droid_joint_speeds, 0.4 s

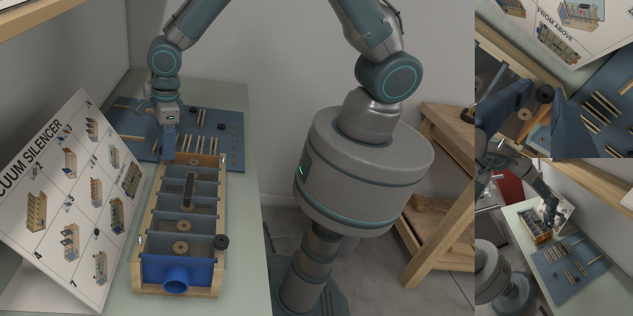R joints -15 42 102 0 35 164, 569 144 128, 1 0 -100, 51 -86 0, 38. Torso joints 320. Base. Camera 353 820 621, 2 -81 -58, -98 -12 14

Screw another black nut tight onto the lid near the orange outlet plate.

[0.01, 0.02, -0.04, 0.00, 0.02, -0.38, 0.58, 0.000, 0.000, 0.000, 0.000]
